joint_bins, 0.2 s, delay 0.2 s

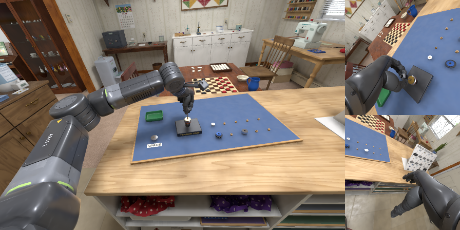R joints 9 130 28 120 111 -62 47, 428 -264 300, 0 0 -100, 100 0 0, 96, tips 15 -12 123, 21 106 124, 4 106 125, -13 107 122, -28 104 102. L joints 102 52 -83 94 64 -75 51, 623 286 131, 0 0 -100, -99 -12 0, 14, tips 15 -32 124, 23 -61 125, 7 -62 125, -10 -41 57, -22 -41 52. Torso joints 190. Base. Head 31 29. Camera 160 53 491, 66 46 -60, 52 -85 -8

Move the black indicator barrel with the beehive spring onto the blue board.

128 128 128 128 128 128 128 255 128 128 128 128 128 128 128 128 128 128 128 128 128 128 128 130 127 129 126 130 126 126 0 128 128 128 128 128 128 128 128 128 128 127 127 128 128 128 128 128 128 128 128 128
